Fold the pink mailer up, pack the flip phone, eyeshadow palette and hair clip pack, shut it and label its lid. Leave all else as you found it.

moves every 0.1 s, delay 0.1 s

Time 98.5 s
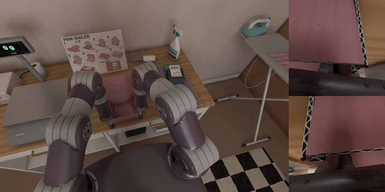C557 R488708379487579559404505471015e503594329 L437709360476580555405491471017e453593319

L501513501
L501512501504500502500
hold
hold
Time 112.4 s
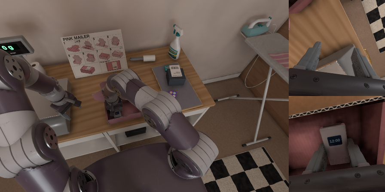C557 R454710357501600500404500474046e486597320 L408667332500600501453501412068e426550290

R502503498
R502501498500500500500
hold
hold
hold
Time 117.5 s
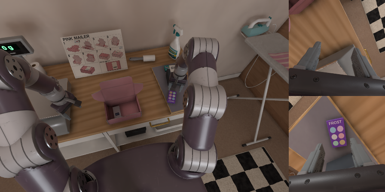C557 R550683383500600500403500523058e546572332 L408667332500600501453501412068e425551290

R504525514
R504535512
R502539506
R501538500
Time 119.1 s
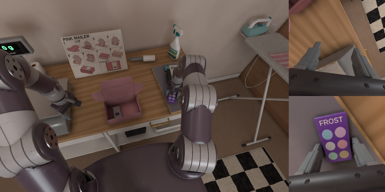C557 R551709389500600500403500524065e547596341 L408666332500600501453501412068e425551290

R500500497500500500497
R500500497500500500497
R500500497500500500497
R500500497500500500497
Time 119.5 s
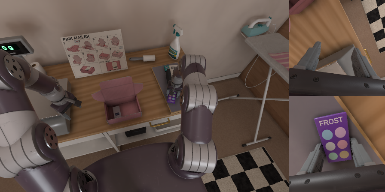C557 R551709389500600500403500524059e547596341 L408666332500600501453501412068e425550290

R500500497500500500497
R500500497500500500497
R500500498500500500497
hold
R500493498500500500497
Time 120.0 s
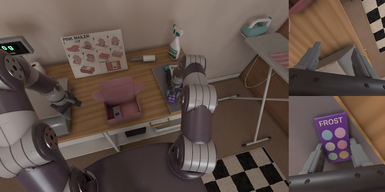C557 R551709388500600500403500525055e547595341 L408666332500600501453501412068e425550290

R500481498500500500497
R500466498500500500497
R500454498500500500497
R496450496500499500497
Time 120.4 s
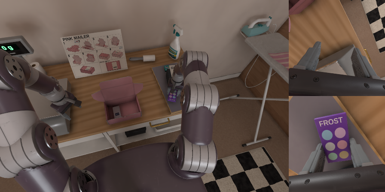C557 R551701388500600500403500525055e547588339 L408666332500600500453501412068e425550289

R490452492500497500497
R478464485500495500497
R464483477500493500497
R456497472499491500497
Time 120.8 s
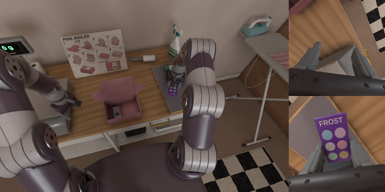C557 R546681385500600501402500521055e543572332 L408666332500600500453501412068e425550290

R454501470499490501497
R453502471499490501497
R452502473500490501497
R451503476500490500497
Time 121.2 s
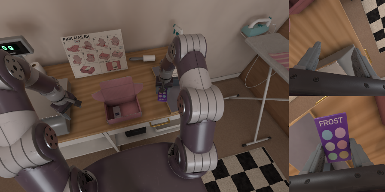C557 R526681374500600500400500506055e532566327 L408666332500600500453501412068e426551290

R450504482500490500497
R448504488500490501497
R447504492499491501497
R446504493499491501497
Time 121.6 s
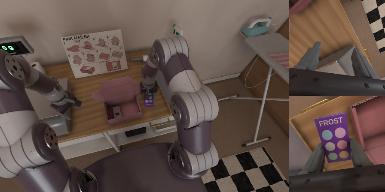C557 R503682367501600501400501491055e518566323 L408666332500600501453501412068e426551290

R446504494500490501497
R453509494500491501497
R463516495500493501500
R476516497501496501497
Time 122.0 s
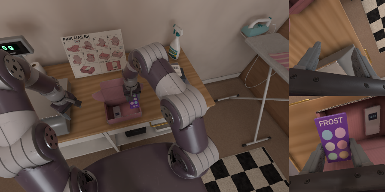C557 R481684365501600500403500477055e505572322 L408667332500600501453501412068e426550290

R490509497501498501497
R499502498500500501497
R502500498500500500497
R502500498500500500497
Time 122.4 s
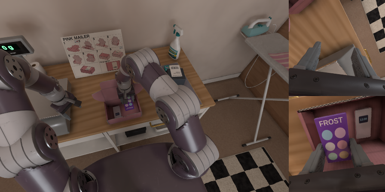C557 R474688364500600500404500474055e500576322 L408667332500600501453501412068e426550290

hold
R501506498500500500497
R501515498500500500497
R501525498501500500497
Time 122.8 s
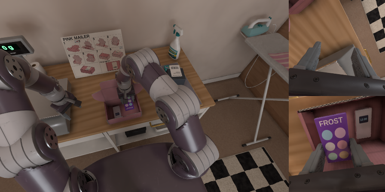C557 R474689364500600500404500474055e500577323 L408666332500600501453501412068e426550290

R502536498
R502540498500500500497
R502537498
R502528498
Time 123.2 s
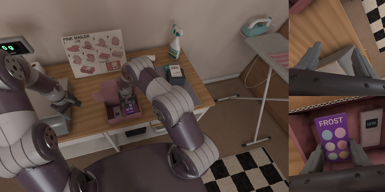C557 R474703364500600500404500474055e498588326 L408666332500600501453501412068e426550290

R501516498501500501497
R501507498
hold
hold
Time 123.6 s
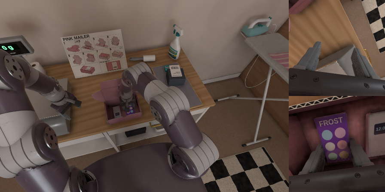C557 R474712364500600500404500474055e497595327 L408666332500600501453501412068e426550290

hold
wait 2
L502500499
hold
hold
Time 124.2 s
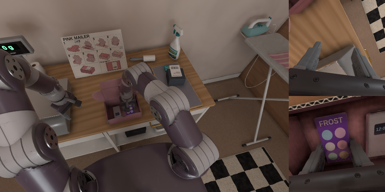C557 R474712364500600500404500474055e497595328 L408666332500600501453501412068e426550290

hold
R501501498500500500513
hold
hold
hold
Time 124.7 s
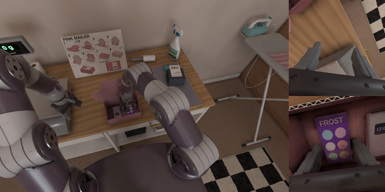C557 R474712364500600500404500474068e497595328 L408666332500600501453501412068e426550290

R501489498
R501469498
R501454498
R501448498
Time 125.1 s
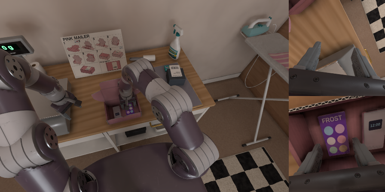C557 R474703364499600500404499473068e498590326 L408667332500600500453501412068e426550289

R506450497500503499500
R513456495500509499500e509477501 Le496514514
R520469493500514500500
R525484492499517500500
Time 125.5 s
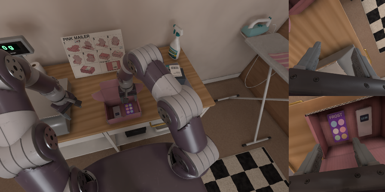C557 R478683363500600501402500482068e502572321 L408667332501600500453501412068e426551290

R527493491499518499500
R527495490500519499500
R527496490500519500500
R527496490500519500500
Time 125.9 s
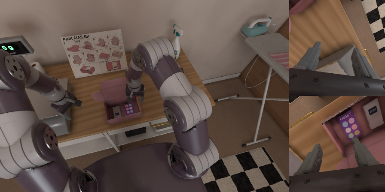C557 R489679360500600501401500511068e509564319 L408666332500600500453501412068e426551290

R527496490500519499500
R526497490500518499500
R526497491500518500500
R526496491500518500500
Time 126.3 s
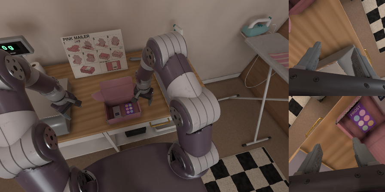C557 R500677356500600501408499539068e515560317 L408666332500600501453501412068e426551290

R526496491500519500500
R526496490499519499500
R526497490499518499500
R526497490500518500500
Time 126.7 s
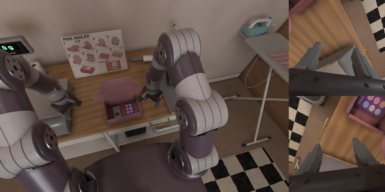C557 R512675353500600500423500564068e522556316 L408666332500600501453501412068e426551290

R526496490500518500500
R526496491500518499500
R525496491500518499500
R525497491500518500500
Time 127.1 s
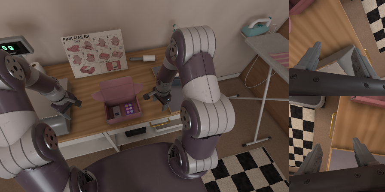C557 R523673349500600500444499583068e529553314 L408666333500600501453501412068e426551290

R519498493500513500500
hold
R501500498500501499500
L500501498
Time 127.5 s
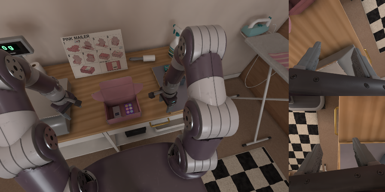C557 R529673347500600500457500590068e534552312 L408666333500600501453501412068e425551290

hold
R501500498
hold
hold
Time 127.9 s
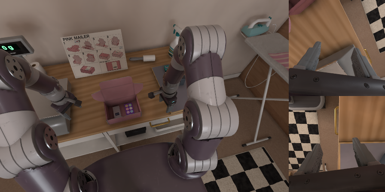C557 R529672347500600500457500591068e534551312 L408666332500600501453501412068e426551290

R502500498
hold
hold
hold
B500499502
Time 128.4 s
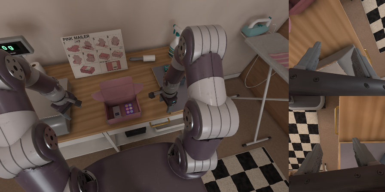C557 R530672347500600500457500590068e534551312 L408666332500600501453501412068e426551290

B499496509
B498491518
B497486527
B496482536
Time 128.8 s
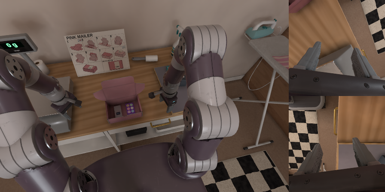C557 R530672347500600500457500590068e535551311 L408667332501600501453501412068e426551291

B495478545
B495474552
B495471559
B494468565
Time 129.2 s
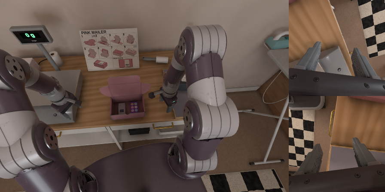C557 R530672347500600500457500590068e534551311 L408666333500600501453501412068e425551292

B492466572
B491464576
B492462578
B494461579
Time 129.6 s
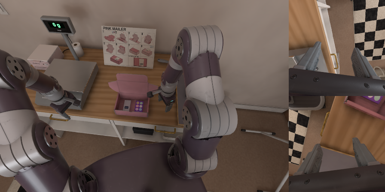C556 R525672350500600500457499590068e527552315 L404666335500600501453501412068e418553297

B495462578
B495461577
B494461576
B494463574
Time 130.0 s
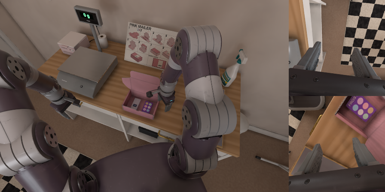C557 R526673349500600500457500590068e528553314 L404667335500600500453501412068e418553296

B494466569
B495468564
B495471558
B495475551
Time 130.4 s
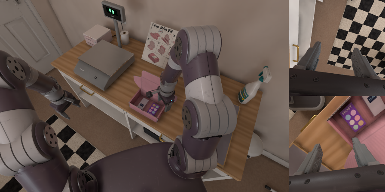C556 R525673350500600500457500590068e527553315 L403667335500600501453501412068e418553296

B496479544
B496483534
B496487526
B498492517
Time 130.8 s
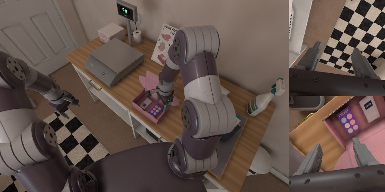C556 R521672352499600501457499590068e520552320 L399665338499600501453501412068e411554299

B500497508
R497501500
hold
hold
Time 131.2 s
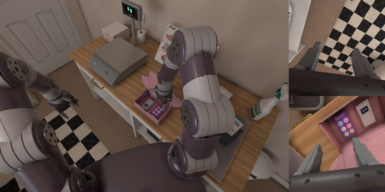C556 R521672352500600500457500590068e522553319 L399667337500600501453501412068e413555298

hold
hold
hold
hold
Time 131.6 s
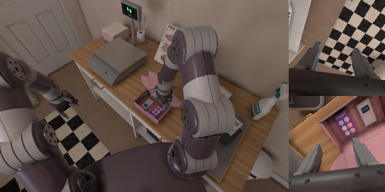C556 R521672352500600500457500590068e521553319 L399666338500600501453501412068e412555298

hold
hold
R508503490500504500500 L499501498
R517507481500509500500
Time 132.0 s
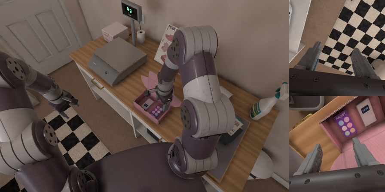C556 R522672352500600500458500591068e521553319 L399666338500600501453501412068e412555298

R526511472500513500500
R534513467500516499500
R538513466500518499500
R539512470500518499500
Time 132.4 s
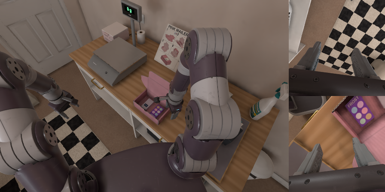C556 R536678340499600500478500598068e529553318 L399666337500600501453501412068e412555298

R543509479500518499500
R547506489500518499500
R550503497500519499500
R552501503500519498500
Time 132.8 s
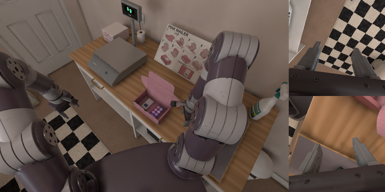C556 R556681332498600501506499600068e544555316 L399666337500600501453501412068e412555298

R552500505499518498500
R552500506499518498500
R553500507499518498500
R553500508499518497500
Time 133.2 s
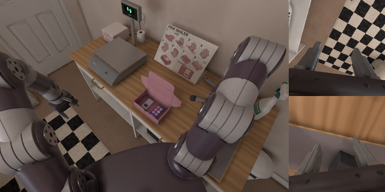C556 R580681335499600500534500594068e558557314 L399666337500600501453501412068e412555298

R551500510498518496500
R549500513496518494500
R545500515494517492500
R539500517493515490500
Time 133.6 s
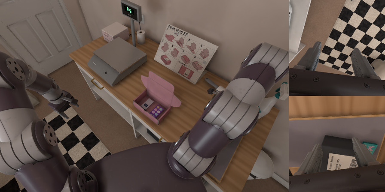C556 R602681340504600495558502581068e569562314 L399666338500600501453501412068e412555298

R534500519492513489500
R530500520491512488500
R527500521490512487500
R524499520491512487500
